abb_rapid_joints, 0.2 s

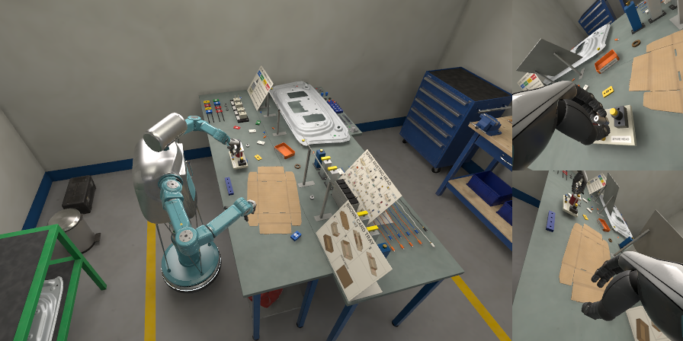R joints 75 84 -68 114 105 -60 -26, 413 -335 248, 0 0 -100, 62 78 0, 40, tips 15 19 124, 24 74 125, 7 74 125. L joints 59 55 -63 125 36 -100 89, 455 279 176, 0 -1 -100, -85 -52 0, 13, tips 15 -32 124, 24 -60 125, 6 -59 124. Torso joints 385. Base. Camera 213 -1251 1466, 18 70 -69, 97 -25 0
T_ROB_R: MoveAbsJ [75.0,84.2,-67.9,114.0,104.6,-59.6,-25.5], vmax, fine, tool0;
T_ROB_R: g_MoveTo 39.9;
T_ROB_R: Set_thumb [14.5,19.1,124.2];
T_ROB_R: Set_index [23.9,74.1,125.3];
T_ROB_R: Set_middle [6.7,73.9,124.8];
T_ROB_L: MoveAbsJ [59.4,55.4,-62.5,125.3,35.7,-100.1,89.3], vmax, fine, tool0;
T_ROB_L: g_MoveTo 12.7;
T_ROB_L: Set_thumb [15.3,-32.0,123.6];
T_ROB_L: Set_index [23.9,-60.0,124.7];
T_ROB_L: Set_middle [5.7,-59.4,124.5];
Set_torso [384.6];
Set_base [0.0,0.0,0.0];

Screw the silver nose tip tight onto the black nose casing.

T_ROB_R: g_MoveTo 40.0;
T_ROB_R: Set_thumb [14.7,19.6,124.2];
T_ROB_R: Set_index [23.9,73.7,125.3];
T_ROB_R: Set_middle [6.7,73.6,124.8];
T_ROB_L: MoveAbsJ [62.2,53.3,-59.1,117.4,37.3,-110.0,96.2], vmax, fine, tool0;
T_ROB_L: g_MoveTo 0.6;
T_ROB_L: Set_thumb [16.2,-39.6,121.4];
T_ROB_L: Set_index [22.7,-57.5,123.7];
T_ROB_L: Set_middle [6.5,-56.0,123.2];
Set_base [-0.1,0.0,0.0];
